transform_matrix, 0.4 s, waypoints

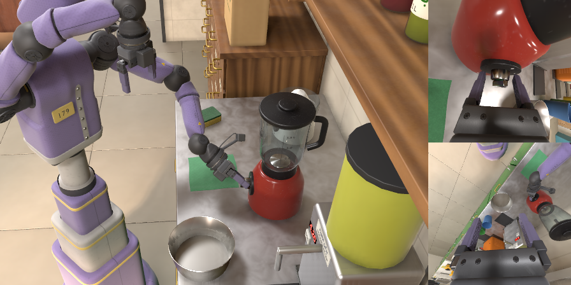R 323 59 1360, 0 0 -100, 0 100 0, 68. L 473 285 947, 79 24 -56, 58 -60 56, 48. Camera 1006 -476 1921, -49 57 -66, 76 65 0
right matrix: -1.000 0.000 -0.002 0.323 0.000 1.000 -0.002 0.059 0.002 -0.002 -1.000 1.360; gripper: 0.068
left matrix: 0.198 0.577 0.793 0.473 0.766 -0.595 0.241 0.285 0.611 0.560 -0.560 0.947; gripper: 0.048

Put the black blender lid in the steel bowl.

right matrix: -1.000 0.000 -0.001 0.324 0.000 1.000 -0.001 0.059 0.001 -0.001 -1.000 1.360
left matrix: 0.204 0.581 0.788 0.445 0.757 -0.604 0.250 0.276 0.621 0.545 -0.563 0.980; gripper: 0.066
